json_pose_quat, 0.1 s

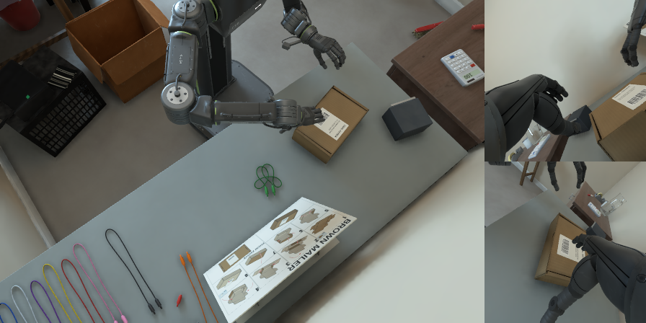R 520 -170 916, 0 -4 -100, 27 96 -4, 81, tips 12 -31 89, 18 110 90, 4 110 91, -11 111 87, -26 105 70. L 466 58 952, 74 -2 -67, -67 2 -74, 52, tips 12 -7 104, 18 -71 106, 3 -71 105, -11 -72 102, -23 -74 92. Base. Camera 719 -668 1939, -22 25 -94, 72 69 1
{"right": {"position": [0.520, -0.170, 0.916], "rotation": [0.002, 0.138, 0.990, -0.020], "gripper": 0.081, "thumb": [0.012, -0.031, 0.089], "index": [0.018, 0.110, 0.090], "middle": [0.004, 0.110, 0.091], "ring": [-0.011, 0.111, 0.087], "little": [-0.026, 0.105, 0.070]}, "left": {"position": [0.466, 0.058, 0.952], "rotation": [0.286, -0.637, 0.655, -0.290], "gripper": 0.052, "thumb": [0.012, -0.007, 0.104], "index": [0.018, -0.071, 0.106], "middle": [0.003, -0.071, 0.105], "ring": [-0.011, -0.072, 0.102], "little": [-0.023, -0.074, 0.092]}, "base": [0.000, 0.000, 0.000]}

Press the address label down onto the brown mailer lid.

{"right": {"position": [0.509, -0.223, 0.943], "rotation": [0.005, 0.206, 0.978, 0.013], "thumb": [0.013, -0.031, 0.090], "middle": [0.004, 0.111, 0.091], "little": [-0.026, 0.106, 0.070]}, "left": {"position": [0.466, 0.057, 0.952], "rotation": [0.286, -0.637, 0.655, -0.289], "gripper": 0.053, "thumb": [0.012, -0.006, 0.104], "index": [0.018, -0.072, 0.106], "little": [-0.023, -0.073, 0.092]}}
